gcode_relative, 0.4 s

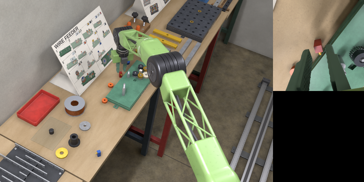R 1141 -189 43, 0 0 -100, -23 -97 0, 26. Base. Camera -18 574 1352, 55 -42 -72, -53 -85 9

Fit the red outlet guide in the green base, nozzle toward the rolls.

G91 G1 X0.0 Y0.1 Z-13.4
